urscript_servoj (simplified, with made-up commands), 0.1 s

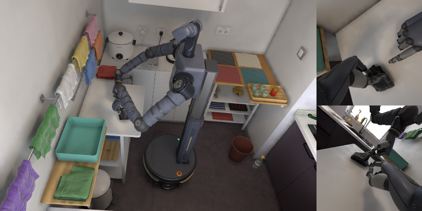R joints 48 33 -77 65 -51 55 82, 498 -76 29, -3 37 -93, -10 92 38, 0, tips 32 78 94, 29 110 121, 5 40 64, -10 38 59, -22 37 55. L joints 44 23 -64 96 42 -95 72, 457 63 76, -49 -11 -87, -84 -19 50, 0, tips 15 -37 126, 16 -53 126, 7 -45 63, -10 -43 56, -22 -42 51. Torso joints 849. Base. Camera 257 1202 1370, -4 -69 -73, -99 -4 9
right: servoj([0.8428, 0.5729, -1.3384, 1.1414, -0.8820, 0.9528, 1.4238])
right: rq_move(255)
right: set_thumb([0.032, 0.078, 0.094])
right: set_index([0.029, 0.110, 0.121])
right: set_middle([0.005, 0.040, 0.064])
right: set_ring([-0.010, 0.038, 0.059])
right: set_little([-0.022, 0.037, 0.055])
left: servoj([0.7691, 0.4024, -1.1103, 1.6690, 0.7353, -1.6594, 1.2567])
left: rq_move(255)
left: set_thumb([0.015, -0.037, 0.126])
left: set_index([0.016, -0.053, 0.126])
left: set_middle([0.007, -0.045, 0.063])
left: set_ring([-0.010, -0.043, 0.056])
left: set_little([-0.022, -0.042, 0.051])
set_torso([0.849])
set_base([0.000, 0.000, 0.0000])

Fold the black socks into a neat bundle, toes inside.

right: servoj([0.8430, 0.5733, -1.3388, 1.1429, -0.8827, 0.9515, 1.4248])
left: servoj([0.7590, 0.4216, -1.1188, 1.7369, 0.7104, -1.6694, 1.2779])
left: set_thumb([0.019, -0.071, 0.110])
left: set_index([0.022, -0.021, 0.109])
left: set_middle([0.007, -0.044, 0.063])
left: set_little([-0.021, -0.041, 0.052])
